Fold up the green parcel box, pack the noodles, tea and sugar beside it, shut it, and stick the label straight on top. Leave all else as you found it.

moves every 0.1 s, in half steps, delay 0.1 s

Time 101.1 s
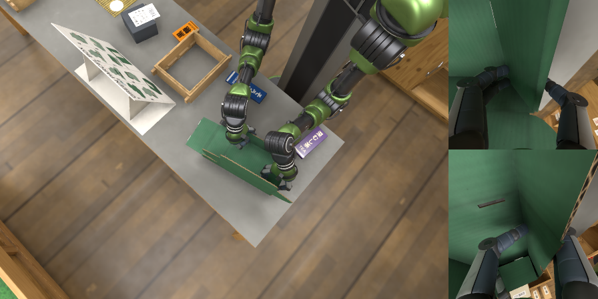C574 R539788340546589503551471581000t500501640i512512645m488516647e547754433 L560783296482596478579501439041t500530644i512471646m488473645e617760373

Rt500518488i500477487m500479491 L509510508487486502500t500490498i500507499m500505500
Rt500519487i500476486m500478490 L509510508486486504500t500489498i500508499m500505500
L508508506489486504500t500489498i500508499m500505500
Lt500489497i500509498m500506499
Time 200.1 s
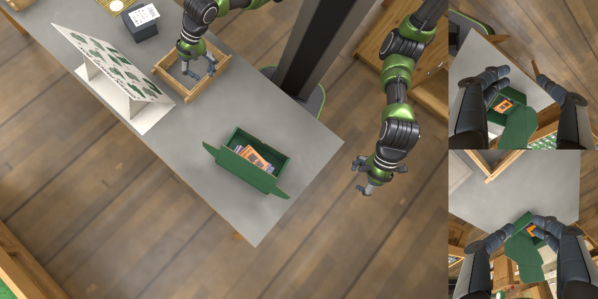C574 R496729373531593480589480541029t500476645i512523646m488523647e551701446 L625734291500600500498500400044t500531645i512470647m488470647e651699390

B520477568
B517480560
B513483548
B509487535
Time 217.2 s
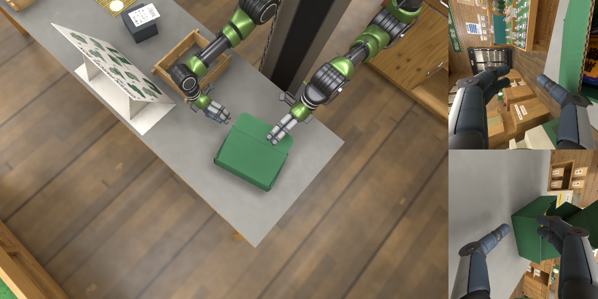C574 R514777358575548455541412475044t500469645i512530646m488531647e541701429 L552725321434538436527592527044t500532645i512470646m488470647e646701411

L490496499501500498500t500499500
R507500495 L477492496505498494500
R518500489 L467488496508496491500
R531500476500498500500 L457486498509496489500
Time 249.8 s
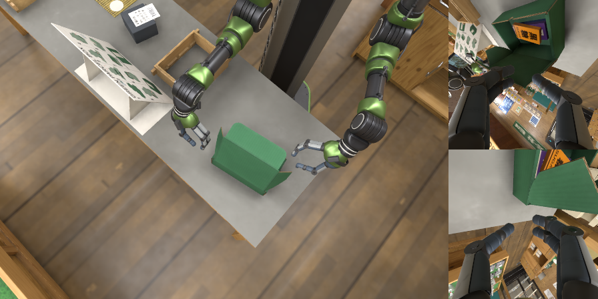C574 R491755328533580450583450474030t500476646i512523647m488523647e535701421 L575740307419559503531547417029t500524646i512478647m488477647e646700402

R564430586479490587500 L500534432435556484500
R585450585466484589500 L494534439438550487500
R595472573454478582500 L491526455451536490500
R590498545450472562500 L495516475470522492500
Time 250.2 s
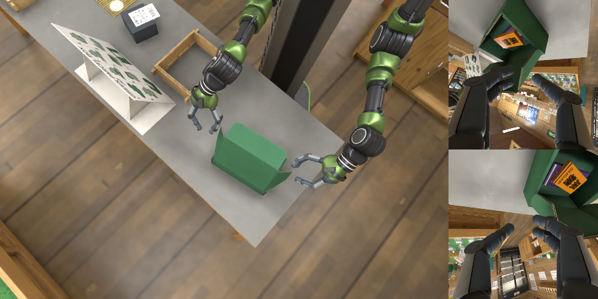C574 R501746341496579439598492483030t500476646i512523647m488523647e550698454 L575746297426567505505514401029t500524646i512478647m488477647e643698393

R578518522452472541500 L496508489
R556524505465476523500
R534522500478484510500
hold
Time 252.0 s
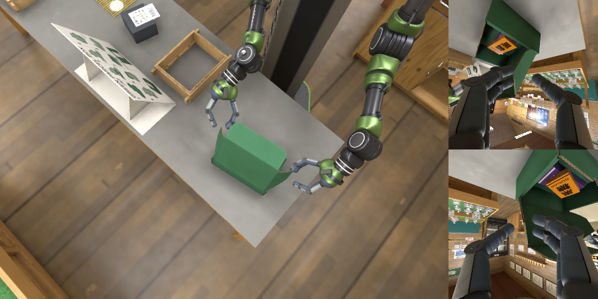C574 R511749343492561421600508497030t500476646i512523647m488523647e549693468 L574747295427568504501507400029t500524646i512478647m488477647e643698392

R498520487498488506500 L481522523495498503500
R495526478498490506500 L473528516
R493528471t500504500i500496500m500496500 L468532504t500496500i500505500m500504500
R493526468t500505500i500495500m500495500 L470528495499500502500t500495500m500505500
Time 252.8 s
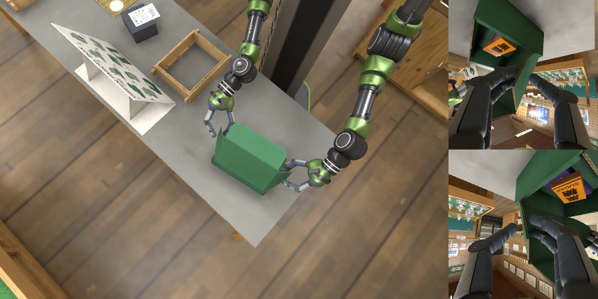C574 R509755336495560420599512503018t500482646i512517647m488517647e549696461 L566755296426567502501505400017t500517646i512484647m488483647e641698391

Rt500505500i500495500m500495500 L500500503t500495500i500506500m500505500
Rt500505500i500495500m500495500 Lt500495500i500506500m500505500
Rt500505500i500495500m500495500 Lt500495500i500506500m500505500
R500498497503502497500t500505500i500495500m500495500 L500498500503498500500t500495500i500506500m500505500
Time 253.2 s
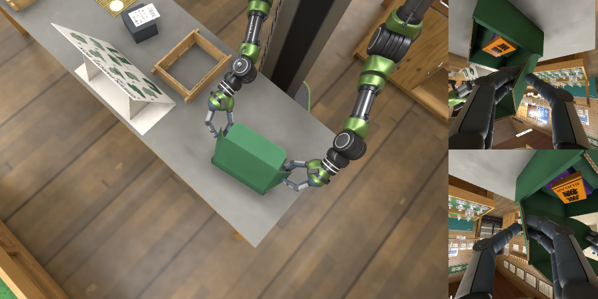C574 R510755336495560420599512503004t500489646i512511647m488510647e549696460 L566755297426567502501504400003t500511646i512491647m488490647e640697390

R498494496505504494500t500505500i500495500m500495500 L497494497507494498500t500499500i500501500m500505500
R499488489510514488500t500504500i500494500m500500499 L491490498515486495500t500498499i500503499m500501499
R502484486516522482500t500504498i500497498m500496498 L486486498525476492500t500491496i500508496m500506497
R507484482516528482500t500511494i500492496m500490496 L483486501525468492500t500484492i500513494m500511495
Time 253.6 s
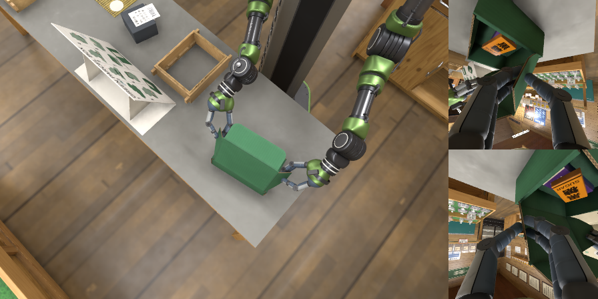C574 R509754335494564423600507498000t500492646i512508647m488509647e548697458 L565754296427568502507511401001t500510646i512493647m488492647e639697390

R512488486513530482500t500518489i500488493m500485493 L483488504521464497500t500480489i500516492m500514493
R515490489509532484500t500518490i500487494m500485493 L487490510517462499500
R515492492506532487500i500486493m500485493 L487492512514460502500t500482491
R515492492502534488500 L487494515513458503500t500483491
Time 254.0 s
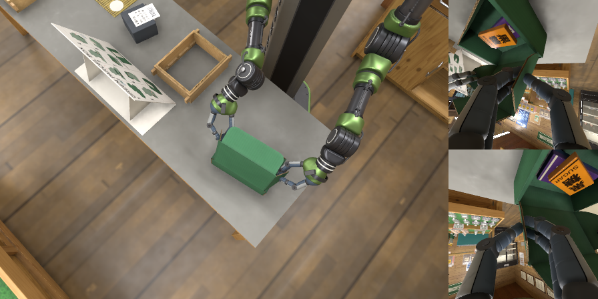C574 R510753333489569428599499484000t500493645i512507646m488508646e545698455 L563753296428570497524520405000t500508644i512493647m488493646e638697391

R515494492501536490500 L487496515509456505500
R516496493499536492500 L487498518508456506500
R519498493498538493500 L487498518506454508500
R524500494494546495500 L483500523504444511500
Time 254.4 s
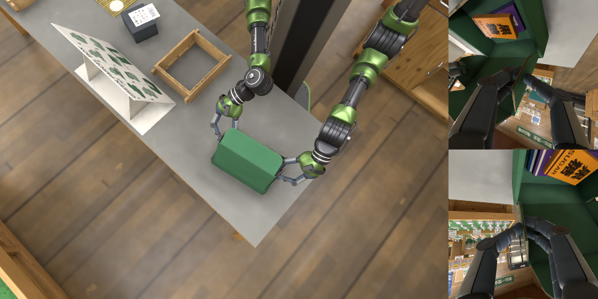C574 R512753331479570432594494465000t500493645i512507646m488507646e542699450 L561753298429569484544526414000t500508644i512493647m488493646e638698395

R528502492488554495500 L481504528503436515500
R529508496482550500500 L484508531493440520500
R529514503476540503500 L492512530486452522500
R522516511475524508500 L499514526482470521500
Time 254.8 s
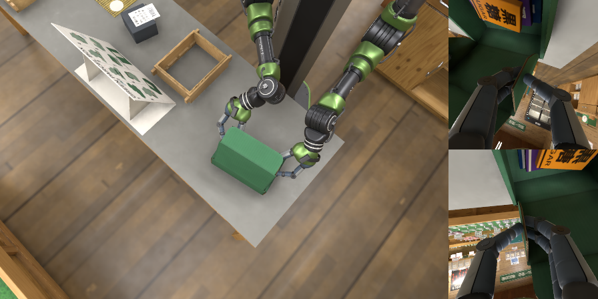C574 R516753330463566435581489443000t500493645i512507646m488507646e540701442 L559754301432563462566530431000t500508644i512493647m488493646e639699400

R517516514478510510500 L505514522483486517500
L504510514487496512500
hold
hold
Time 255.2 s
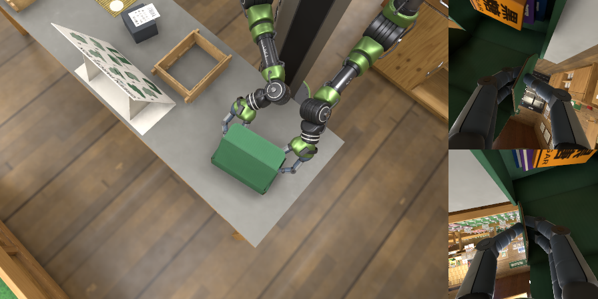C574 R518756332455557431578487438000t500493645i512507646m488507646e539701441 L559756304431554451570530435000t500508645i512494647m488493646e641700405

hold
L500498503
hold
R502500501499500502500 L500498503
R503502505495500503500 L503502505496500502500
R503508508492498506500 L505506510490500505500
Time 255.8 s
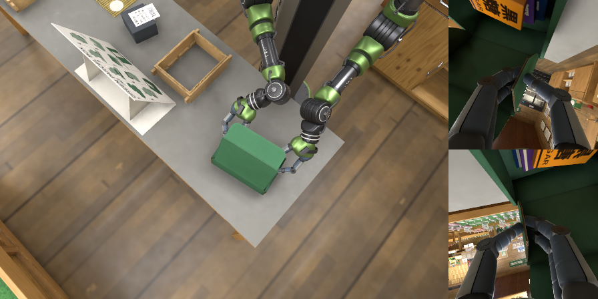C574 R518756332455556431578486439000t500493645i512507646m488507646e539701442 L559756304431553451569530435000t500508645i512494647m488493646e642700406

R505516515485496511500 L510514513482502511500
R507524522479494519500 L511522518474506515500
R508530525475490523500 L516528519469510515500
R506534526472486526500 L517532520467514514500
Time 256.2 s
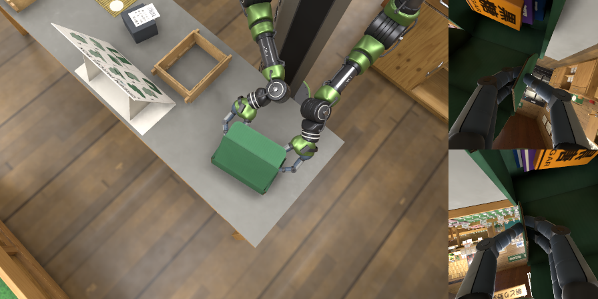C574 R518758334453548426580487441000t500493645i512507646m488507646e538700444 L561758305428544447567527431000t500508644i512494647m488492646e644701408

R505532522476486525500 L515530516470514511500
R503528518482488521500 L514526514474514509500
R501522514487490518500 L511522512478512507500
R501520511489490517500 L509520511480510504500t500487494i500511495m500511495
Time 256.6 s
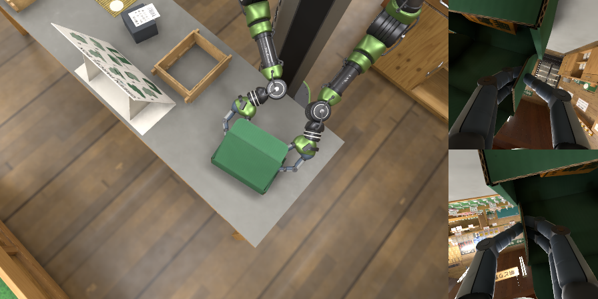C574 R519762337453533418584490447000t500493645i512507646m488507646e537700445 L563762307423533446562520424000t500508645i512494646m488492646e645701409

R501518511490490515500 L509518508483510504500t500496498i500504498m500504498
R501516511491490513500 L508516506485510503500t500501500i500499500m500499500
L505512507487508502500t500502500i500498500m500498500
R500506506496496505500 Lt500503500i500497500m500497500
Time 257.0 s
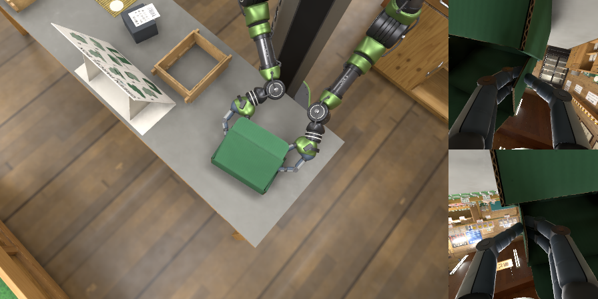C574 R519765338455524414588495453000t500493645i512507646m488507646e537700444 L564765308419525447557513419001t500510645i512492647m488491646e645701408

L503500508t500503500i500496500m500496500
R500500503499500502500 L508496512t500513500i500487500m500488500
L518490526498502499500t500523500i500480500m500481501
L529486540500502497500t500518500m500484500
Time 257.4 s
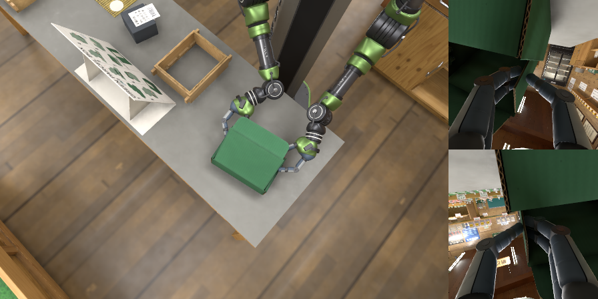C574 R519766339456522413589496454000t500493645i512507646m488507646e537700444 L565765309418523448555511417017t500518645i512485647m488484646e646701409

L539482557504496498500t500509500i500489500
L545480567508490499500t500501500
L539478568513484500500m500498500
L532478561516480503500
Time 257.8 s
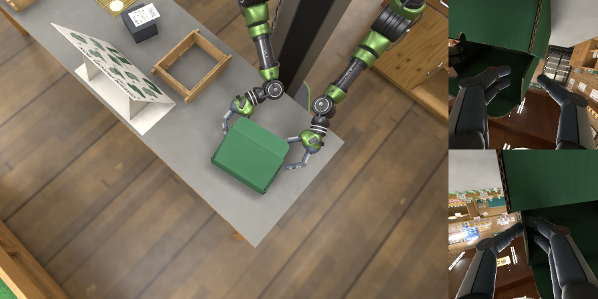C574 R519766339456522413589496454000t500493645i512507646m488507646e537700444 L570763317419525447557513419044t500532645i512471647m488471646e654701419

L523478554519478506500
L518478550523478507500
L512472547528478511500
L505464546534476513500
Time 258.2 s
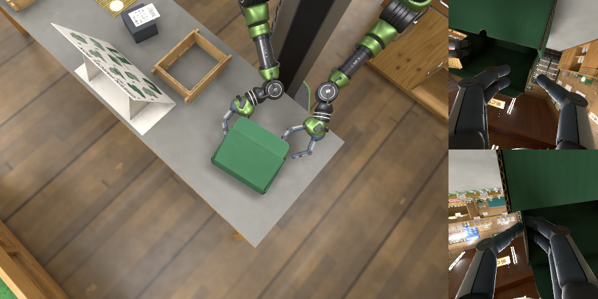C574 R519766339456522413589496454000t500493645i512507646m488507646e537700444 L574760324424528441565520427044t500531645i512471647m488470646e659701424

L499456544537476516500
L492450543543474518500
L472432539560468525500
L447412534582460533500
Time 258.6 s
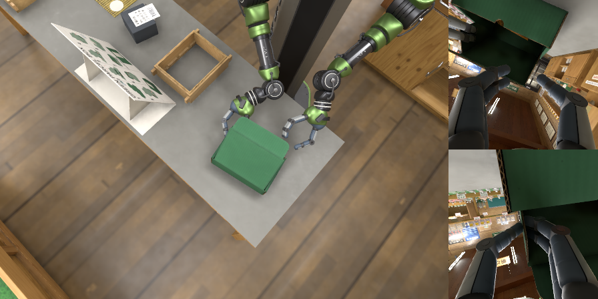C574 R519766339456522413589496454000t500493645i512507646m488507646e537700444 L575754331430534437572537441044t500531645i512471647m488470646e665700427

L412400523601452539500
L386404513612448538500
L366426504612442532500
L359452496605440524500
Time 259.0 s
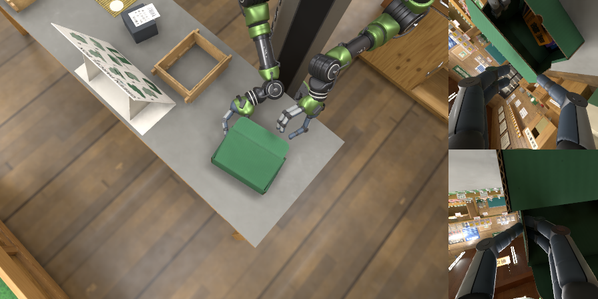C574 R519765339456522413589496454000t500493645i512507646m488507646e537700444 L563740334439553442570571492044t500531645i512470647m488470646e651701416

L376484491585446515500
L403510491563456509500
L438526492539470504500
L467530493
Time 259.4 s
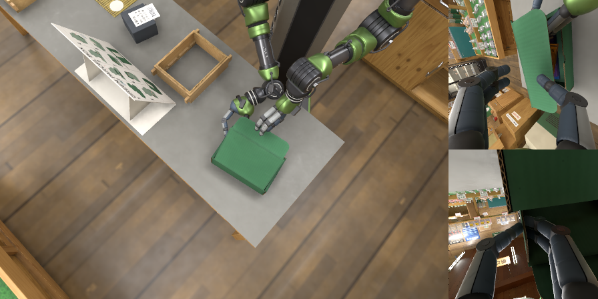C574 R519766339456522413589496454000t500493645i512507646m488507646e537700444 L545737334447570453559571539044t500531645i512470647m488470646e634699403

L487522494
L495514496503498500500
hold
hold
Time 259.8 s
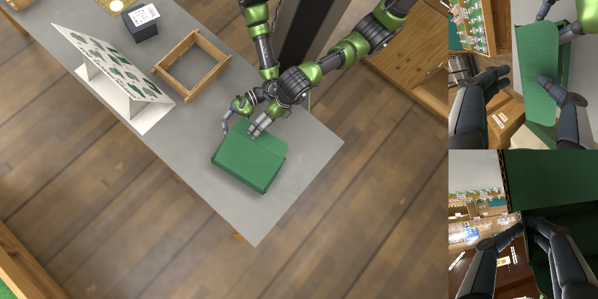C574 R519766339456522413589496454000t500493645i512507646m488507646e537700444 L541742333450574456556567549044t500531645i512470647m488470646e629697399

hold
hold
Rt500513494i500489495m500489496
Rt500504498i500496498m500496498
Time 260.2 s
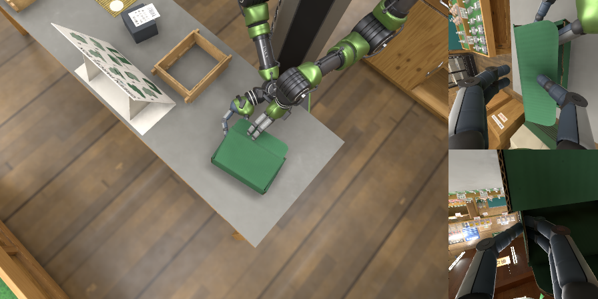C574 R519766339456522413589496454000t500493645i512507646m488508646e537700444 L541742333450574456556567549044t500531645i512470647m488470646e628697399

Rt500499500i500501500m500501500
Rt500498500i500502500m500502500
Rt500497500i500503500m500503500
Rt500496500i500504500m500504500
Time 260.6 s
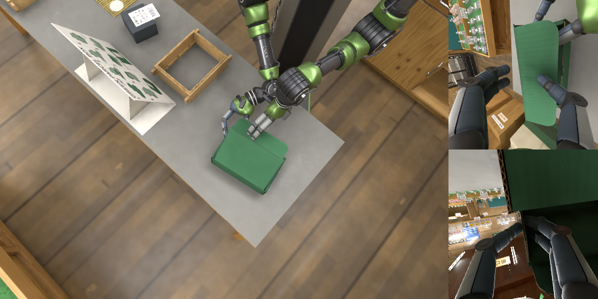C574 R519766339456522413589496454003t500490645i512509646m488510646e537700444 L541742332450574456556567549044t500531645i512470647m488470646e628697399

Rt500487500i500512500m500512500
Rt500486500i500512500m500512500 Lt500500501
Rt500490500i500510500
hold
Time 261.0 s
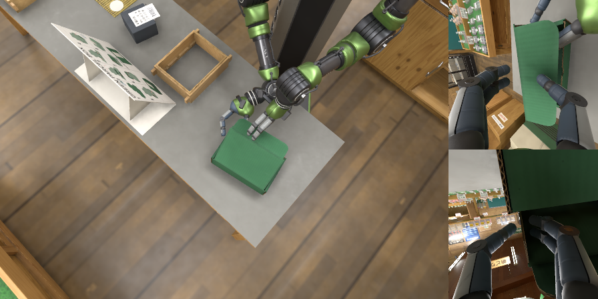C574 R519766339456522413589496454027t500477645i512521646m488521646e537700444 L541742332450574456556567549044t500531646i512470647m488470646e628697399

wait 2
Lt500500499
hold
R503498503
R508496509
R512494520502498501500
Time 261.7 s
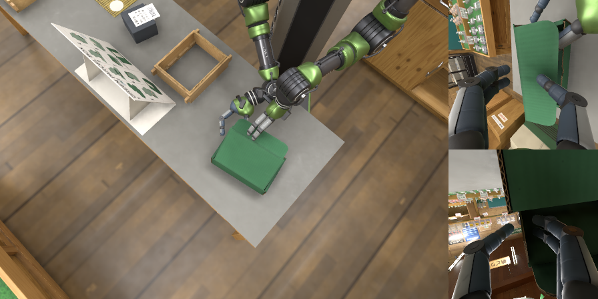C574 R519766339456522413589496454030t500476645i512523646m488523646e537700444 L541742332450574456556567549043t500531645i512470647m488470646e628697399

R519490540
R520486557504496501500
R509486573508496497500
R489490577516498490500
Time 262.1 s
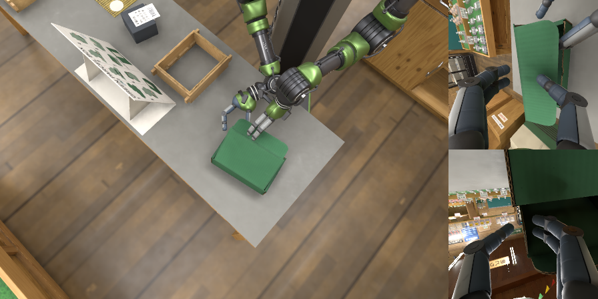C574 R522764346457524413589497455030t500476645i512523646m488523646e533699450 L541742332450574456556567549043t500531645i512470647m488470646e629697399

R457496566527498478500
R435500545534498466500
R430502517535494462500
R438502492528492464500
